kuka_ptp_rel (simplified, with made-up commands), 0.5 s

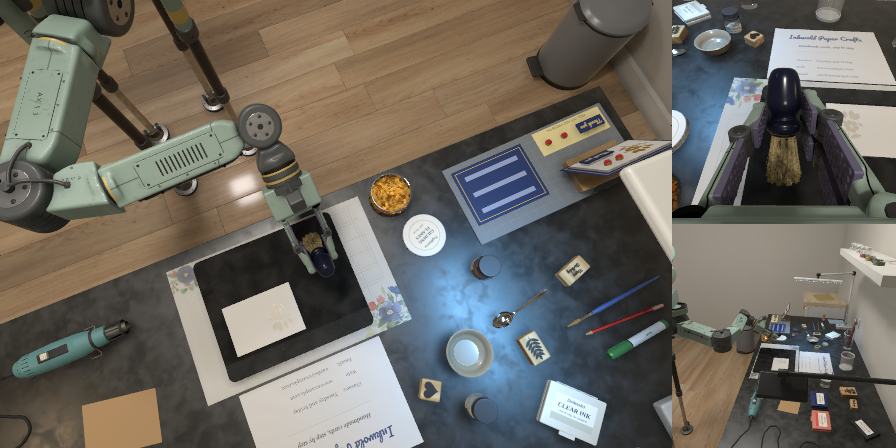R joints 46 90 -90 127 -147 89 90, 800 81 131, 83 -13 -54, -15 -99 0, 33. Torso joints 597. Base. Camera 926 38 886, -20 13 -97, 57 82 -1

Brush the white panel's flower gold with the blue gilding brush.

PTP_REL {A1 -20.89, A2 11.44, A3 -10.28, A4 -5.80, A5 -1.74, A6 6.55, A7 18.73}
GRIP(22.0)
